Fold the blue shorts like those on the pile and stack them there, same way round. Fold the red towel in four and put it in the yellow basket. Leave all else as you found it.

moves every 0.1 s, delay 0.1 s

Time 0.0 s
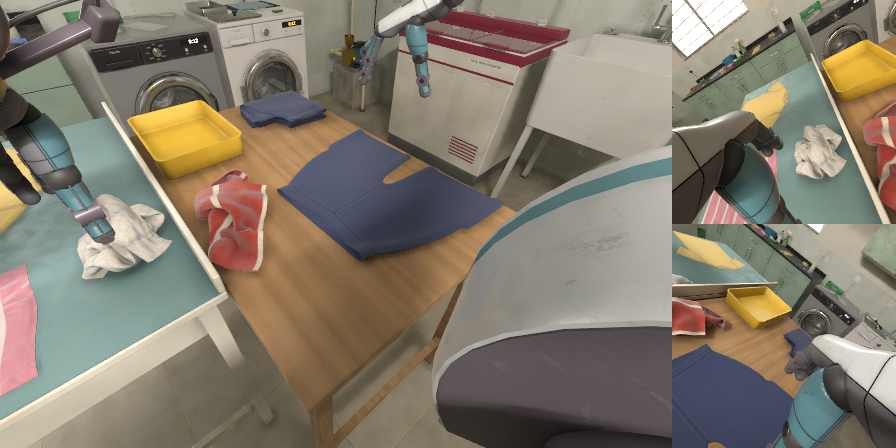C544 R529562420499600500416499554119t521486652i530630654m506630655e615464325 L420562317500600500584499446119t522514652i530370654m506370654e376515209 E443544

hold
E490494
E465479
E436461
E417450
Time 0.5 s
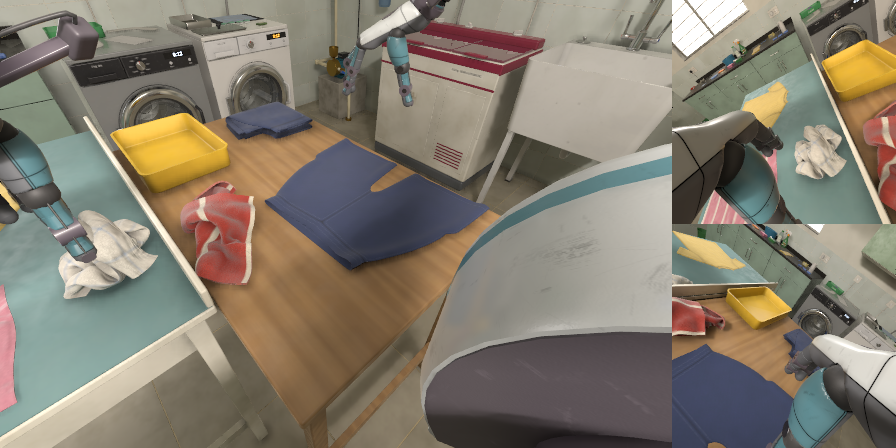C542 R515563421499600500412499548119t521486652i530630654m506630655e607465333 L414563310500600500588499452119t522514652i530370654m506370654e377516199 E439541

E420452
E445467
hold
hold
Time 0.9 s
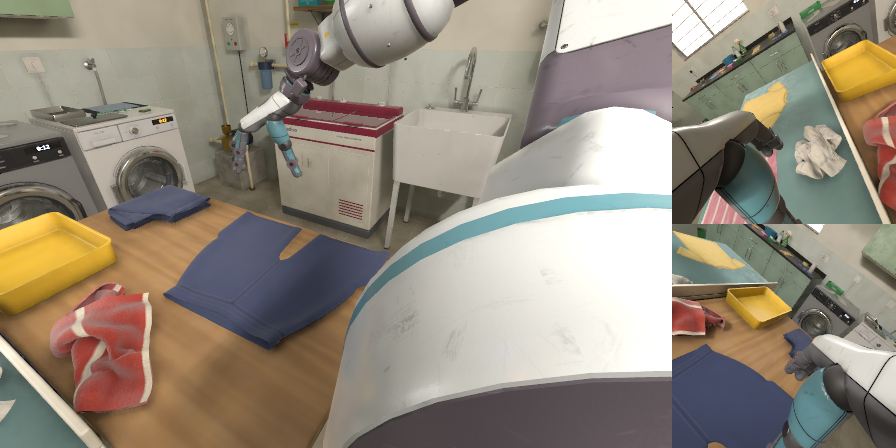C531 R456567416499600500402499519119t521486652i530630654m506630655e570469359 L393567280501600500598499481119t522514652i530370654m506370654e392520162 E421531

hold
hold
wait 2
L498499495500501500500
L496499489500503500500
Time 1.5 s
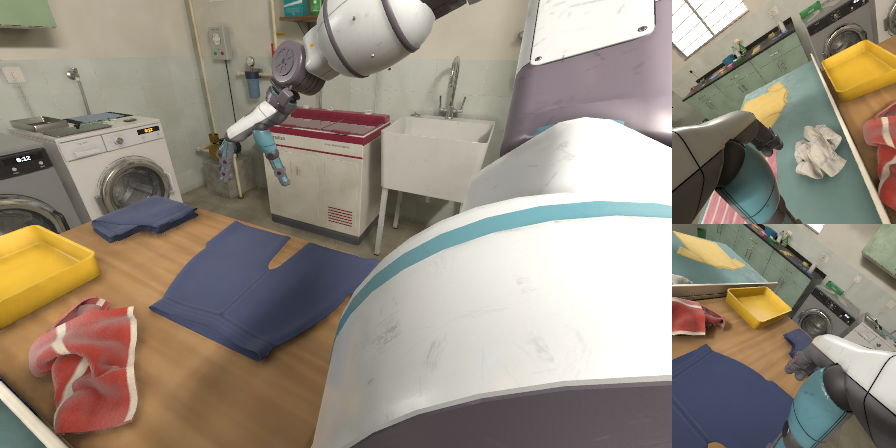C530 R452567415499600500401499517119t521486652i530630654m506630655e568469361 L392567277501600500599499483119t522514652i530370654m506370654e394520160 E420530

L493498480500505500500
L490497473500507500500
L487496467500509500500e508506456
L487496464500510500500e511505451
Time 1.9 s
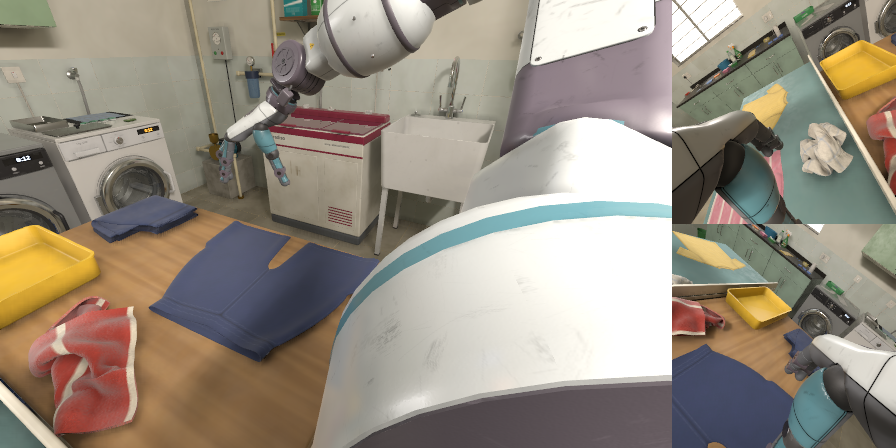C530 R452567415499600500401499517119t521486652i530630654m506630655e568469361 L389567269500600499597500476119t521514652i530370654m506370654e395522149 E420530

L486495462500510500500e513506450
L486495462500510500500e515510451
L486495462501510499500e518509452
L486495462500510499500
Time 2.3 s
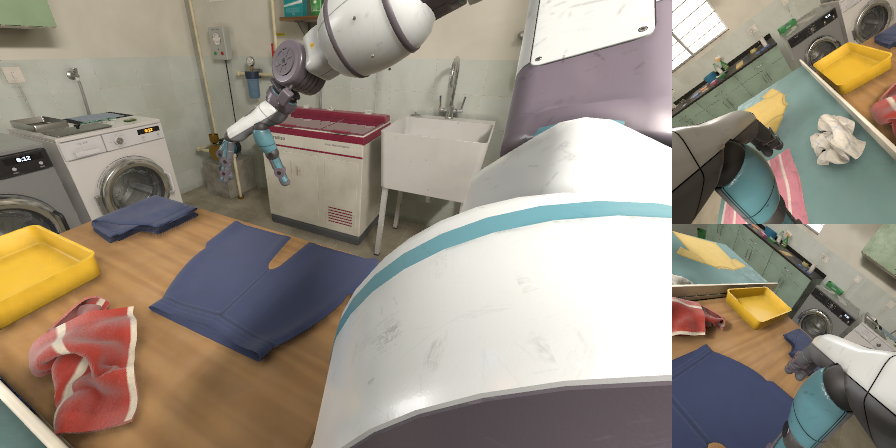C530 R452567415499600500401499517119t521486652i530630654m506630655e568469361 L383564251500600500591500460119t522514652i530370654m506370654e403526123 E420530

L485495462500510500500
L486496463500510500500
L486496463500510500500
L486496463500510500500e523507465
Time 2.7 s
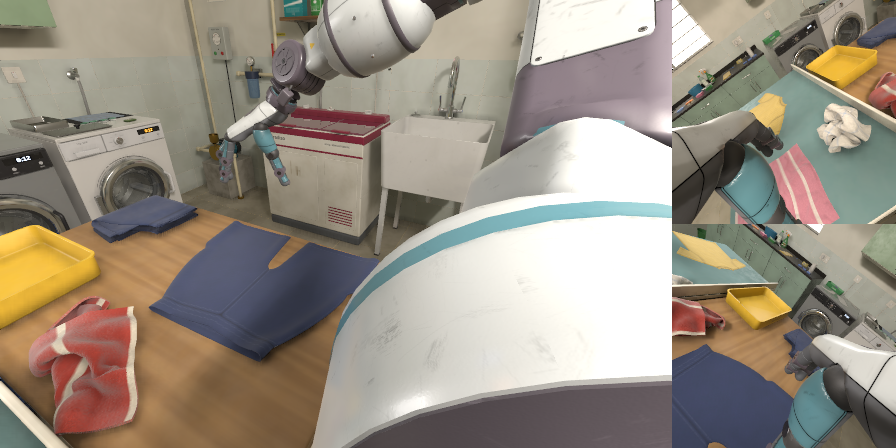C530 R452567415499600500401499517119t521486652i530630654m506630655e568469361 L377562237500600500585500447119t522514652i530370654m506370654e409530109 E420530

L486495462500510500500e524505467
L486495462500509500500e524507468
L485496462500509500500e523509471
L485496462500510499500e522506475
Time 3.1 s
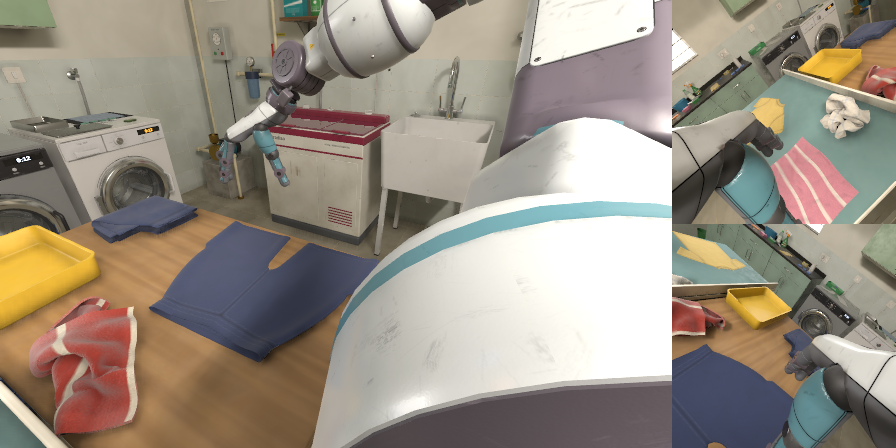C530 R452568415499600500401499517119t521486652i530630654m506630655e567469361 L371561220500600500576500435119t522514652i530370654m506370654e420533095 E420530

L485495463500510499500
L486495464500510500500
L487497466500509500500
L489496470500508500500
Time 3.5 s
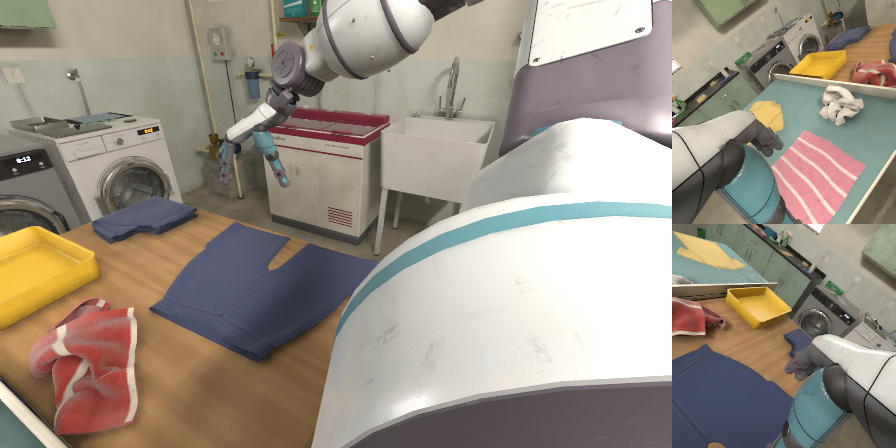C530 R451568415499600500401499517119t521486652i530630654m506630655e567469361 L365559204500600500565500424119t522514652i530370654m506370654e429537085 E420530

L492498479500506500500
L495498486499503500500
L497499494499501500500
hold
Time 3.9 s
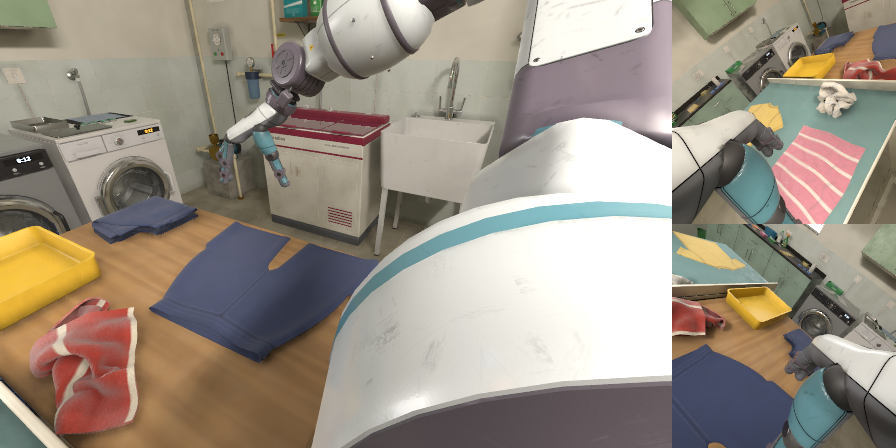C530 R451568415499600500401499517119t521486652i530630654m506630655e567469361 L361558194500600500558500418119t521514652i530370654m506370654e433539081 E420530

hold
hold
hold
R499500500
R496500499500499501500
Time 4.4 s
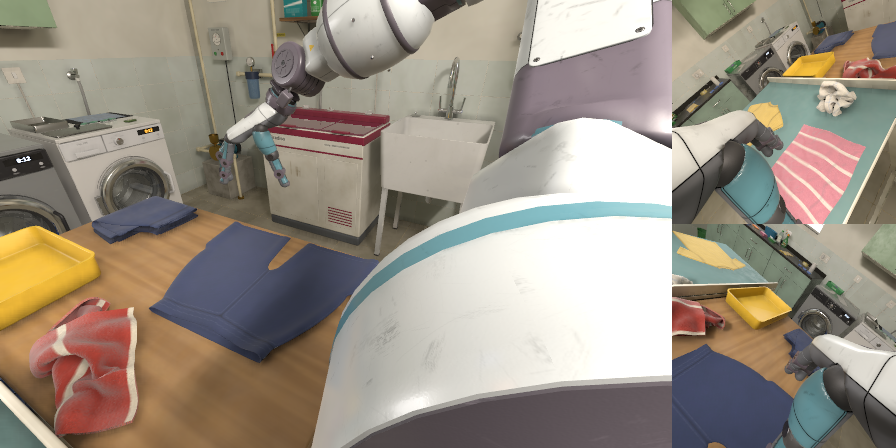C530 R451568415499600500401499517119t521486652i530630654m506630655e567469361 L361558194500600500558500418119t522514652i530370654m506370654e433539081 E420530

R492500497500498503500
R489499495501497505500e503508503 L500500500
R485499494501496507500e502509504 Le501498499
R481498493501495508500e503511507
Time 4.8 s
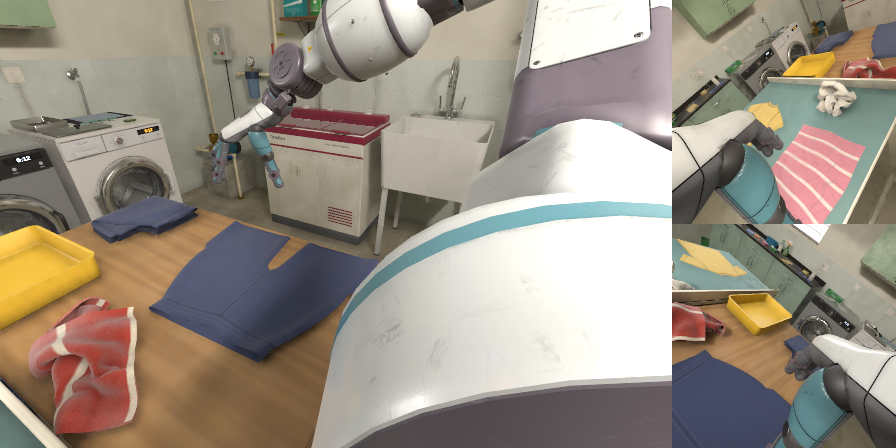C530 R447567413493600501401493512119t521486652i530630654m506630655e568471363 L361557194500600500558500418119t522514652i530370654m506370654e433538081 E420530

R477496491501495509500e504513510
R474496490502495511500e504516511
R472495489503494512500e504519512
R470493488503494513500e504522514
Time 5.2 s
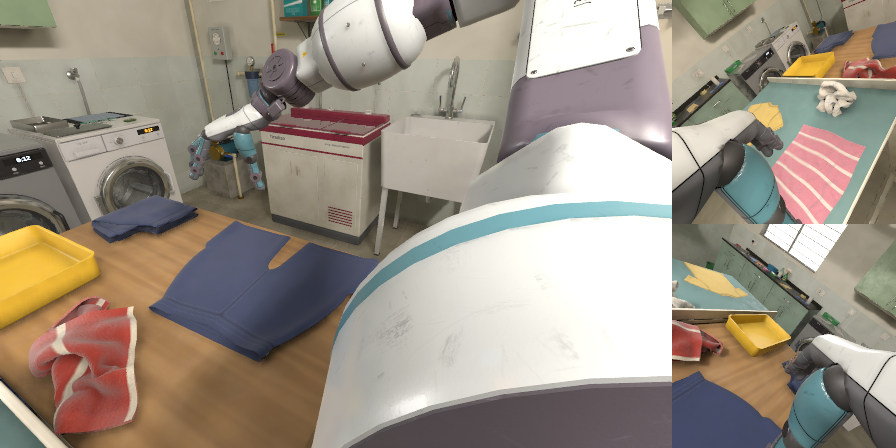C530 R437565409480598502402479505119t521486652i530630654m506630655e569476366 L361557194500600500558500418119t522514652i530370654m506370654e433537081 E420530

R468489488503495515500e503523515
R466488487504496516500e502525516
R465486487504496516500e501529517
R465485487505497516500e500531518
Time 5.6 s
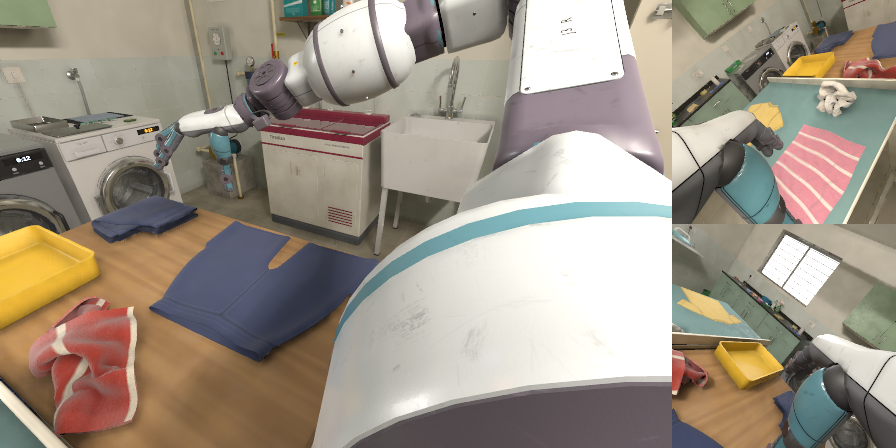C530 R421560404459591505409459496119t521486652i530630654m506630655e570485372 L361557194500600500558500418119t522514652i530370654m506370654e433538081 E420530

R466483487505498515500e499532518
R467481487506500515500e497534518
R468481486506501515500e495536518
R469481486506502513500e493537518
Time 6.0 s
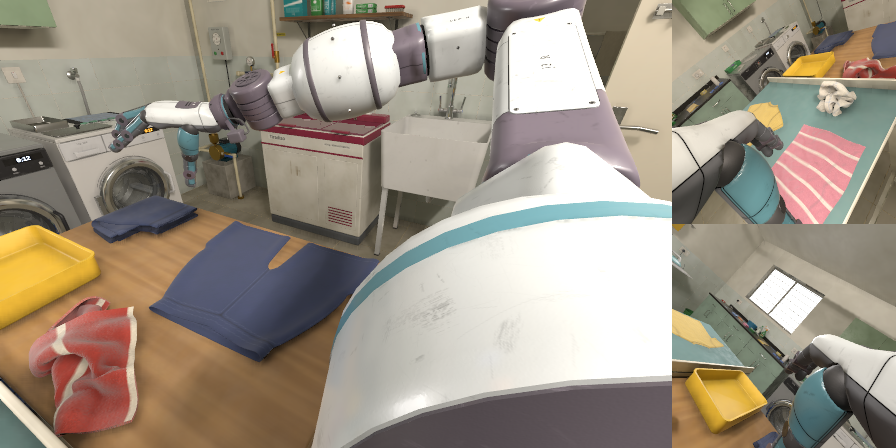C530 R406552398439579511420440491119t521486652i530630654m506630655e569498379 L361557194500600500558500418119t522514652i530370654m506370654e433538081 E420530

R471482486506503511500
R473482485505503509500e488537516
R475484485505504507500e485539516
R477488485504505505500e483539515
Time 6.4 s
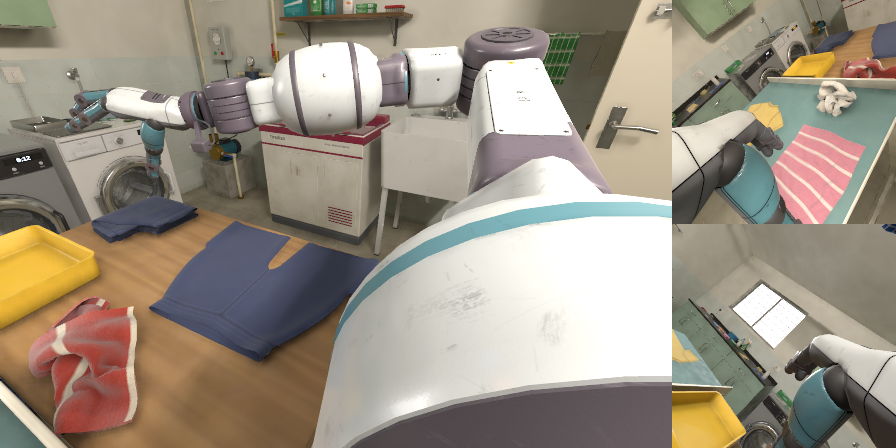C530 R393543393430568520429430489119t521486652i530630654m506630655e564512386 L361557194500600500558500418119t522514652i530370654m506370654e433537081 E420530

R480494487501505501500e479539514
R483503490496506497500e479540513
R486511491492506493500e478536511 L500500500
R488520489490505490500e474529508
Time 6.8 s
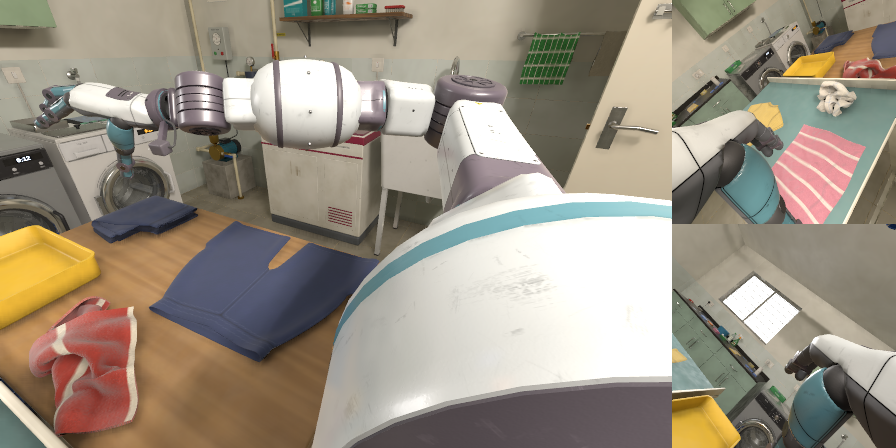C530 R385544387434571523426432499119t521486652i530630654m506630655e553533393 L361558193500600500558500418119t522514652i530370654m506370654e433538081 E420530

R488524482490502488500e473527508
R487525474491498487500e469526506
R485520468492495488500e467522505
R486520464493494488500e465521505
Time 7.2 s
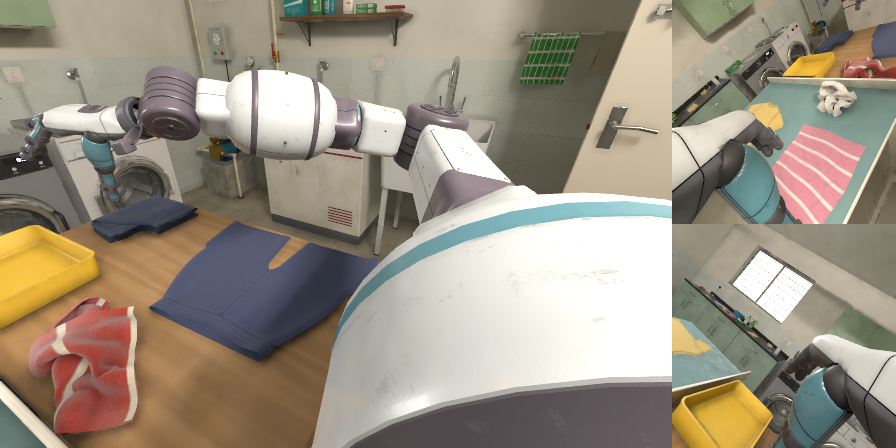C530 R381553378447584513416446506119t521486652i530630654m506630654e544541396 L361557193500600500558500418119t522514652i530370654m506370654e434537081 E420530

R486515460495492489500e465517503
R487512457497490489500e463513501
R489509455498489489500e463509500
R491507455498489490500e463506498
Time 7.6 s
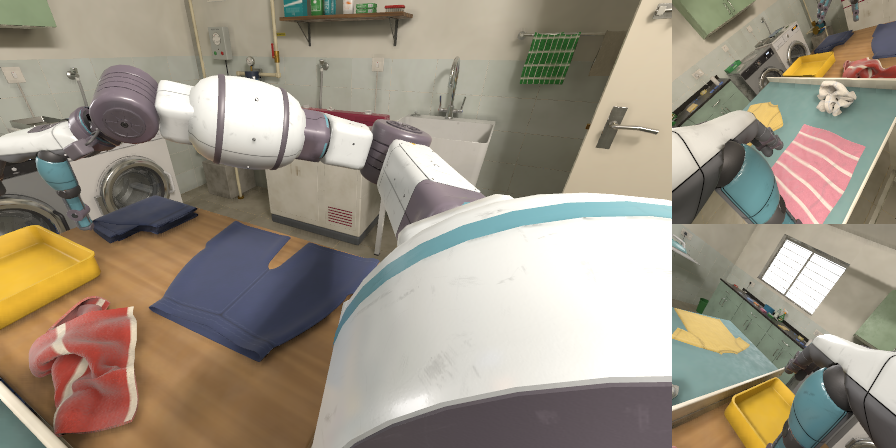C530 R375560359461592502408461497119t521486652i530630654m506630654e528549397 L361557193500600500558500418119t522514652i530370654m506370654e433538081 E420530

R493504455499489490500e466503498
R496502456499488490500e467500497
R499500457500487491500e468499496
R500498459501487492500e469497495
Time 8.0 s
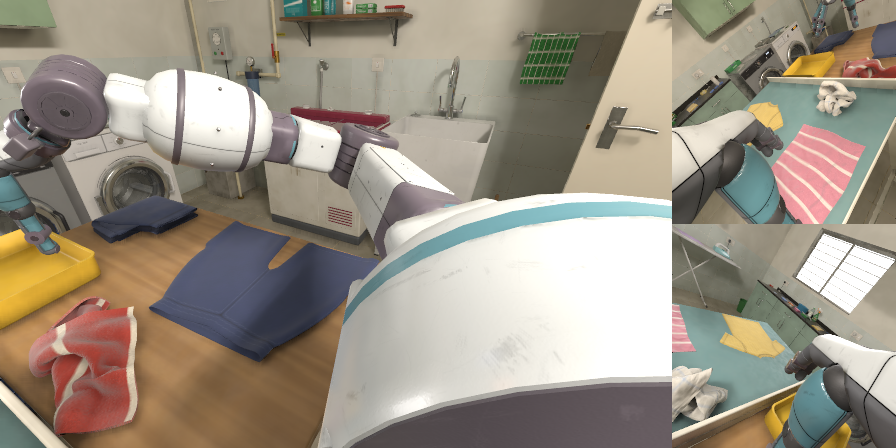C530 R374562337477597495405476478119t521486652i530630654m506630654e509550395 L361558193500600500558500418119t522514652i530370654m506370654e434538081 E420530

R502497461502488492500e471496495
R504497464502488492500e472493494
R505496467502488493500e475492494
R505495471502489494500e477493494
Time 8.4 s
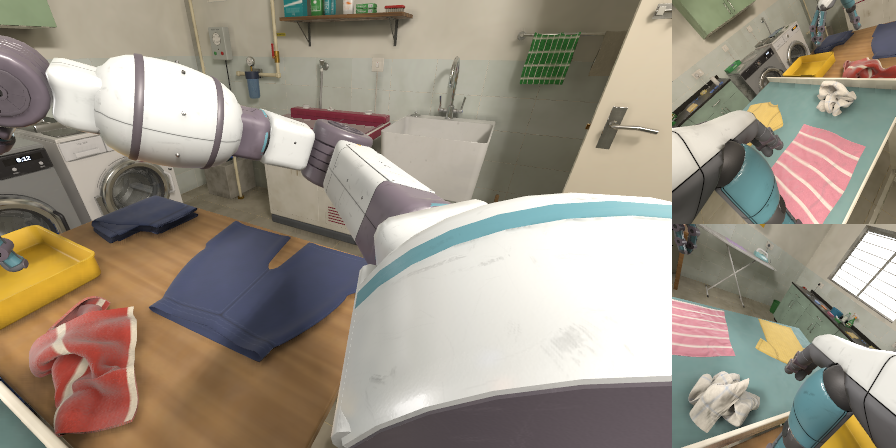C530 R376561323488599495408487463119t521486652i530630654m506630654e499548393 L361558193500600500558500418119t522514652i530370654m506370654e433538081 E420530

R505496475502490495500e480492494
R505495477502491495500e483492495
R506495481502493496500e485492495
R505496484502494496500e487495496
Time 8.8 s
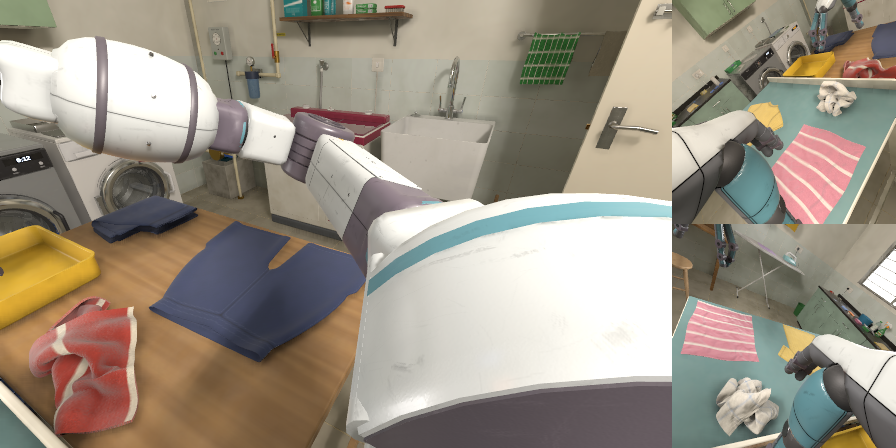C530 R379559312496600498414495449119t521486652i530630654m506630654e491544390 L361558193500600500558500418119t522514652i530370654m506370654e433537081 E420530

R504497487501495497500e491495497
R503498490501496498500
R502498494501497499500
R501499497500498499500
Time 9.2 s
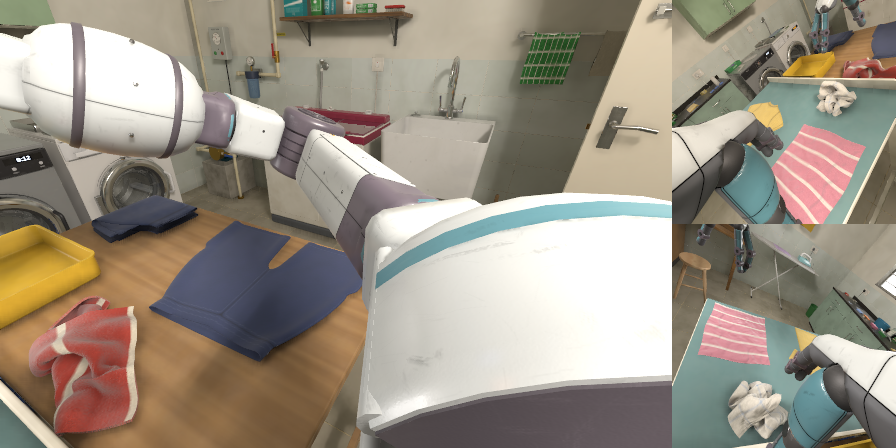C530 R381557307499600500418500443119t521486652i530630654m506630654e486542389 L361557193500600500558500418119t522514652i530370654m506370654e433537081 E420530

hold
hold
hold
B500498498
B499494494
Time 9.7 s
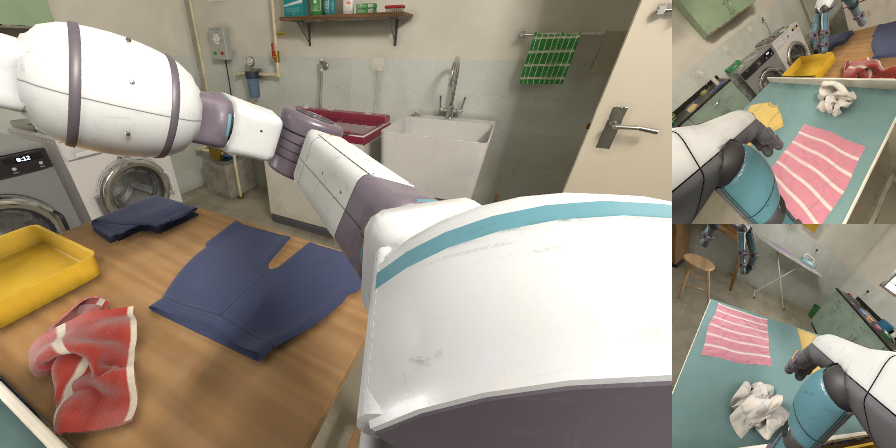C530 R381557307500600500418500442119t521486652i530630654m506630654e485542389 L361557193500600500558500418119t522514652i530370654m506370654e434537081 E420530

B498490490
B497486486
B496482482
R501500501 B495478479
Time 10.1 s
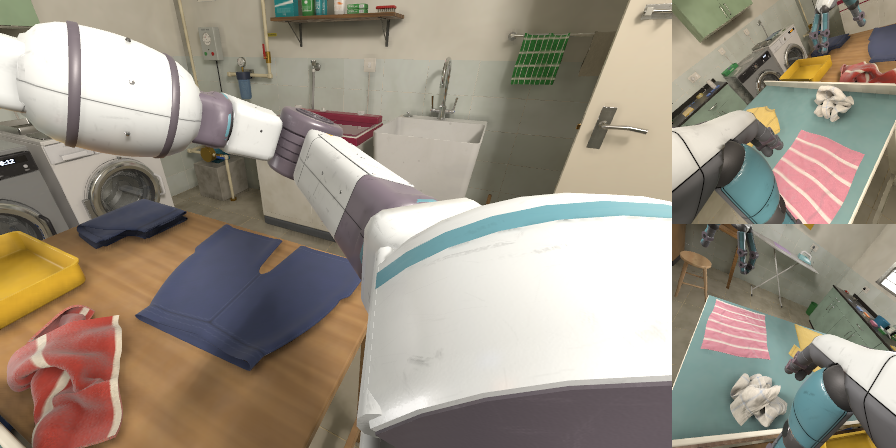C530 R381557307500600500418500442119t521486652i530630654m506630654e485542389 L361557193500600500558500418119t522514652i530370654m506370654e434538081 E420530

B494475476
B494473473
B493470470
B492468467
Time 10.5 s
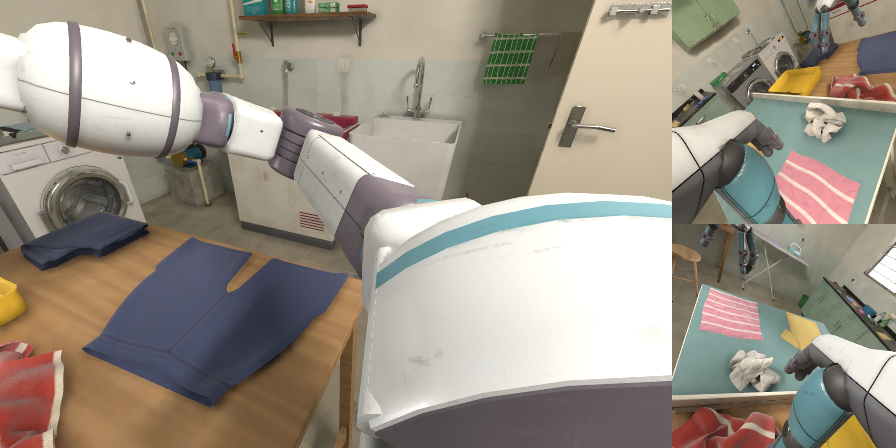C530 R381557307500600500418500442119t521486652i530630654m506630654e485542389 L361557193500600500558500418119t522514652i530370654m506370654e434538081 E420530

B492466465
B492464464
B491463463
B491463462
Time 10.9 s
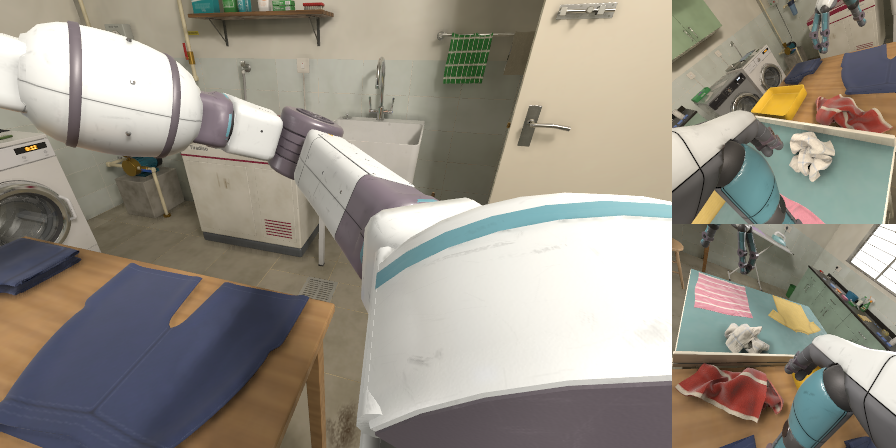C530 R381557307500600500418500442119t521486652i530630654m506630654e485542389 L361557193500600500558500418119t522514652i530370654m506370654e434537081 E420530

B491462462
B491462462
B491463463
B491464463
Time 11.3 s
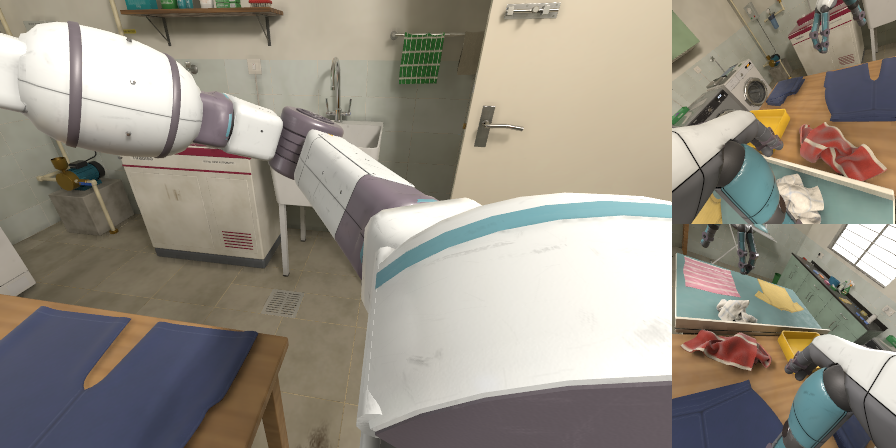C530 R381557307500600500418500442119t521486652i530630654m506630654e485542389 L361557193500600500558500418119t522514652i530370654m506370654e434537081 E420530

B491465465
B492466466
B493469468
B494471471
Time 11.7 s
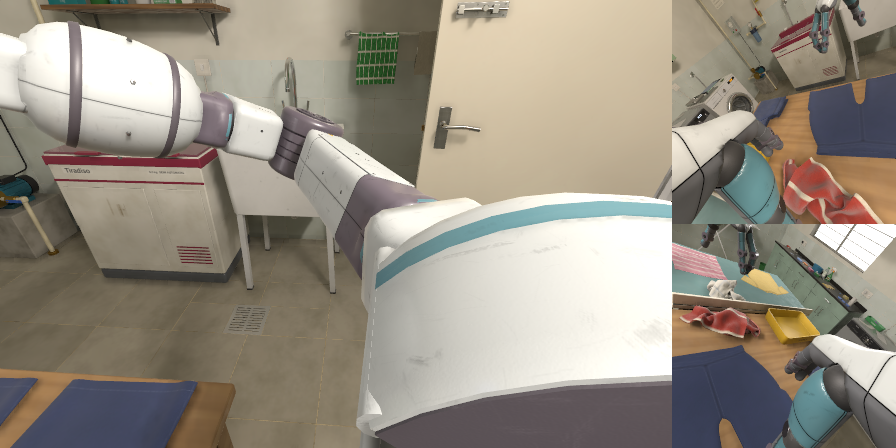C530 R381557307500600500418500442119t521486652i530630654m506630654e485542388 L361557193500600500558500418119t522514652i530370654m506370654e433537081 E420530

B494474474
B495477477
B496481480
B496484484
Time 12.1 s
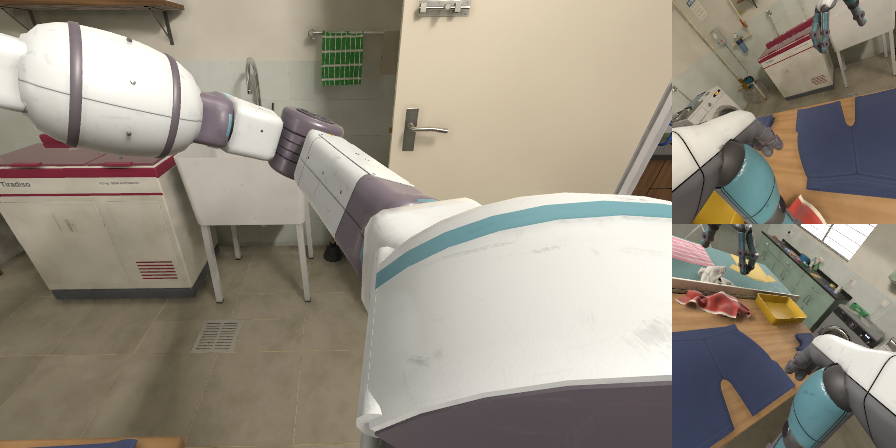C530 R381557307500600500418500442119t521486652i530630654m506630654e485542388 L361557193500600500558500418119t522514652i530370654m506370654e433537080 E420530

B497488488
B498491492
B499495496
hold
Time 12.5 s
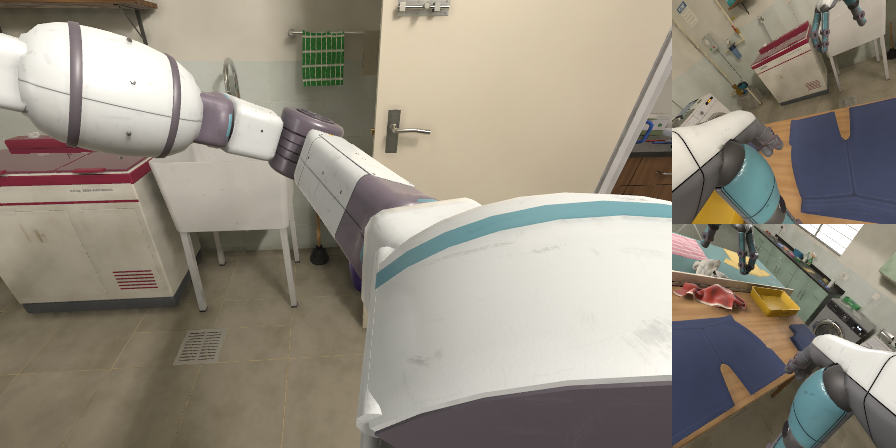C530 R381557307500600500418500442119t521486652i530630654m506630654e485542388 L361557193500600500558500418119t522514652i530370654m506370654e433537080 E420530

hold
hold
hold
hold
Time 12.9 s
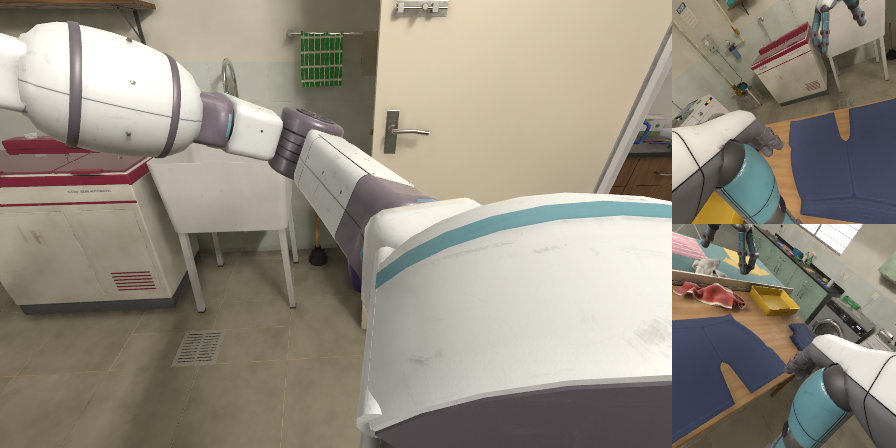C530 R381557307500600500418500442119t521486652i530630654m506630654e485542389 L361557193500600500558500418119t522514652i530370654m506370654e434537081 E420530

hold
B500498502
B500495504
B499492507
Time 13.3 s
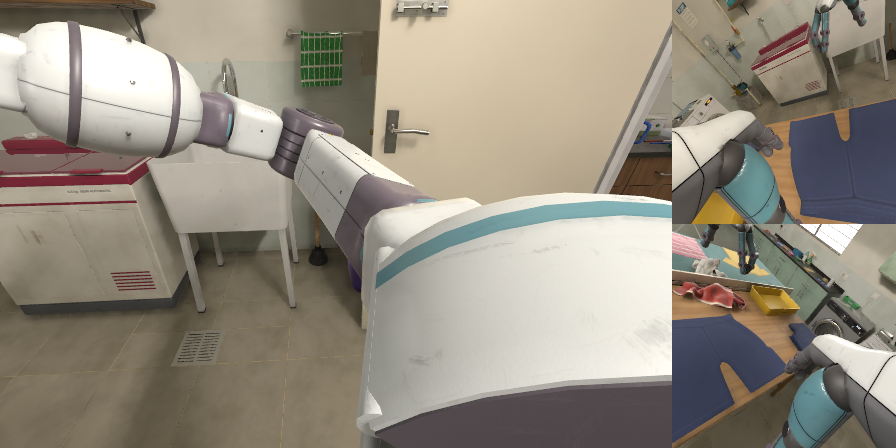C530 R381557307500600500418500442119t521486652i530630654m506630654e485542389 L361557193500600500558500418119t522514652i530370654m506370654e433537081 E420530

B499488509
B499485512
B499482515
B499478517
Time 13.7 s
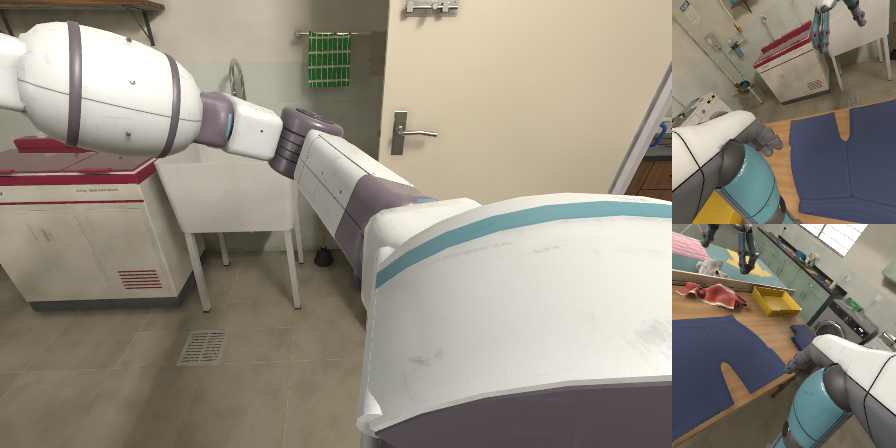C530 R381557307500600500418500442119t521486652i530630654m506630654e485542389 L361557193500600500558500418119t522514652i530370654m506370654e433537081 E420530

B499475519
B499473522
B499471524
B499469525
